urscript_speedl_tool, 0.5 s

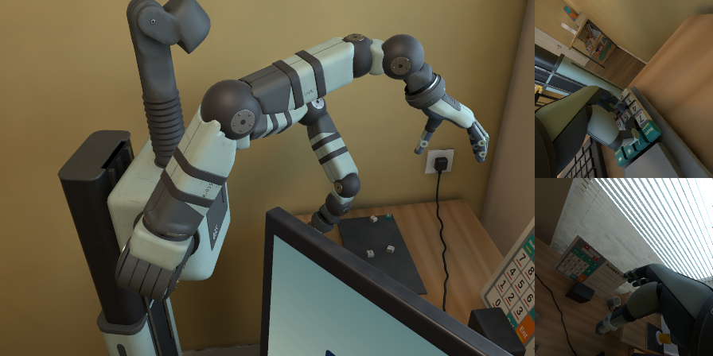R 291 501 801, 0 100 0, 99 0 -16, 81, tips 13 -10 103, 18 89 104, 3 90 105, -11 90 102. L 47 1042 1144, 1 100 1, 99 -1 11, 9, tips 15 -23 90, 15 -52 91, 6 -38 53, -8 -36 47. Base. Camera 1065, -3 56 83, 100 6 0

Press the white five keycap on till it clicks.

speedl(in_tool([0.000, 0.000, 0.000, 0.00, 0.00, 0.00]), a=5) # right
rq_move(0) # right
set_thumb([0.000, 0.000, 0.000]) # right
set_index([0.000, 0.000, 0.000]) # right
set_middle([0.000, 0.000, 0.000]) # right
set_ring([0.000, 0.000, 0.000]) # right
speedl(in_tool([-0.001, 0.001, -0.012, 0.00, 0.00, 0.00]), a=5) # left
rq_move(242) # left
set_thumb([0.000, -0.012, 0.000]) # left
set_index([-0.002, 0.002, 0.000]) # left
set_middle([0.000, 0.001, 0.017]) # left
set_ring([0.000, 0.003, 0.015]) # left
set_base([0.000, 0.000, 0.000])
